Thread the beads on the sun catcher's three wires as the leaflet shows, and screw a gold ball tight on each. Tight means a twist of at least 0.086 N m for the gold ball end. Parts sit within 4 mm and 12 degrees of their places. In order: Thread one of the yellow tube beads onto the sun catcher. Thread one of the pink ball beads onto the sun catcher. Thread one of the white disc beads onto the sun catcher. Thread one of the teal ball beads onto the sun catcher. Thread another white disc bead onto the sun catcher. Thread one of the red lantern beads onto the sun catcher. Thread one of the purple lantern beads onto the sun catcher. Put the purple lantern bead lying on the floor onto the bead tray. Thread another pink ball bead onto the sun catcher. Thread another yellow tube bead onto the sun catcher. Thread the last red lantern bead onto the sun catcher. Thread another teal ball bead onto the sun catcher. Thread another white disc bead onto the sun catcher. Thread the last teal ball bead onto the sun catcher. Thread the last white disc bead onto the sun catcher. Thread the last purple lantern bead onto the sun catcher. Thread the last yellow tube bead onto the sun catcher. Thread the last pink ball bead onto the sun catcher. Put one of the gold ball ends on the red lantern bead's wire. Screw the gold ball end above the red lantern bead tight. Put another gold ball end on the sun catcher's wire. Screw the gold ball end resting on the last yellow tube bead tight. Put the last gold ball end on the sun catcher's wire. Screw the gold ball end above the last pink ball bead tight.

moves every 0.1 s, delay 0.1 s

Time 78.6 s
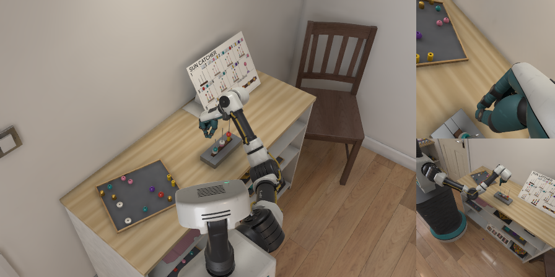C546 R502776523495599486404499527000t514538625i517550625m506543574r490540565l479539559e553762457

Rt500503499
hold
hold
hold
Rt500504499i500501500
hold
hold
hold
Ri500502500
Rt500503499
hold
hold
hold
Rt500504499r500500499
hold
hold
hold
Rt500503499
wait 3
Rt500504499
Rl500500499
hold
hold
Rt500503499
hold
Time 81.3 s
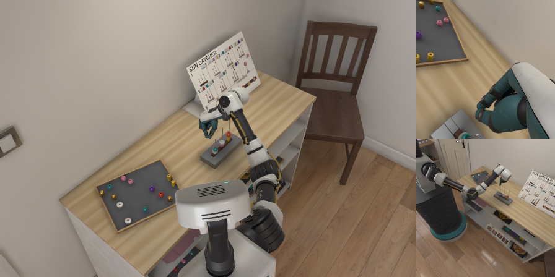C546 R502776523495599486404499527000t514538625i518550625m506543572r490540564l478539558e553762457

hold
hold
Rt500504499
hold
hold
hold
Rt500503499
Ri500502500
hold
hold
hold
Rt500504499i500501500m500500499
hold
hold
Ri500502500
Rt500503499
hold
hold
hold
Rt500504499
hold
hold
hold
hold
Rt500503499
hold
hold
hold
hold
hold
hold
hold
Rr500500499
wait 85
Rt500504499
hold
hold
hold
hold
hold
hold
Rt500503499
Ri500502500
Ri500502500
hold
hold
hold
hold
hold
hold
hold
hold
hold
hold
hold
hold
hold
hold
hold
hold
hold
hold
hold
hold
hold
hold
hold
hold
hold
hold
hold
hold
hold
hold
hold
hold
Rt501504499
hold
hold
hold
hold
hold
hold
hold
hold
hold
Rt500503499
Ri500502500
Ri500502500
hold
hold
hold
hold
Rm500500499
hold
hold
hold
hold
R492501492t500502499i500504501
R483505485500499500500t500493500i499512502m500500502r500500501
R472511477t500484500i498521502m500500503r500500502l501500501
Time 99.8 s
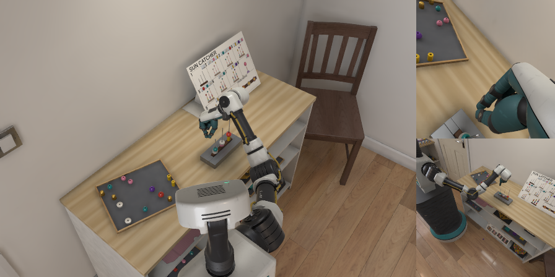C546 R501776522495599486404499528000t514538624i518550625m506543571r490540564l478539558e553762457

R466514472501499500500t500483500i498520501l500500502
R461516468501498500500i498516499
R459517466500498500500t500495500i499507498l500500501
R458517466500498500500
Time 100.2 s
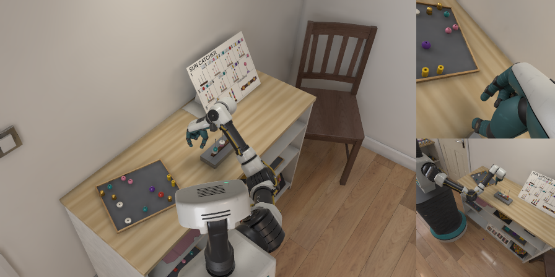C546 R488782513496599487403499526019t514522624i516570627m506543574r490540565l478539560e550771453

R458518465500498500500t501500500i499500499
R459517466500498500500t500501500
R458518465500498500500i499499500
R457517466500498500500t500501500
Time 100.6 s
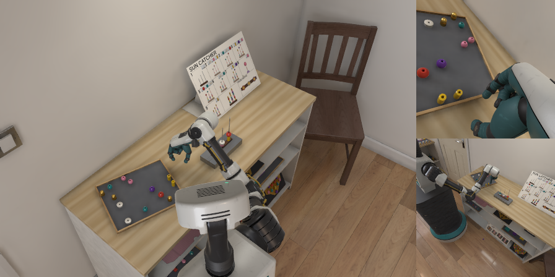C546 R471790500496599487403499523022t515521624i515572625m506543574r490540566l479539560e537782447

R458517466500498500500
R462515470
R466514472500498500500
R474511478t500501500
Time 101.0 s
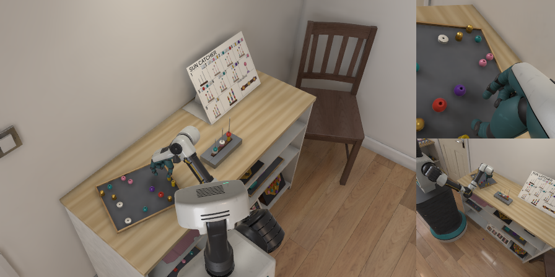C546 R454798487496599486402499521021t515522624i515572626m506543574r490540566l479539560e520790436

R480508483
R489504490
R496500495
hold
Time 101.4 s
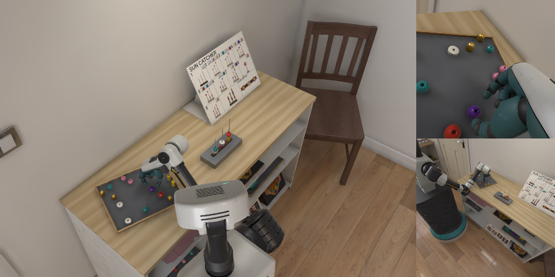C546 R446802480497599486402500519020t515523624i515572626m506543574r490540566l479539560e511793428

hold
R500505499
R500512500
R500516499
